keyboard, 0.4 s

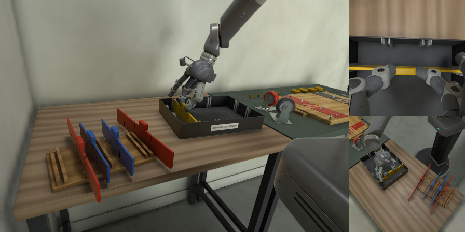R 64 283 794, -37 92 -11, -33 -1 95, 31, tips 0 -30 175, 30 94 176, 0 24 177, -30 95 176. Camera 367, 3 40 92, 100 -7 0

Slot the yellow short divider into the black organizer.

> r8 i1 e1 j1 z5 thumb 0 -28 9 middle 0 38 16
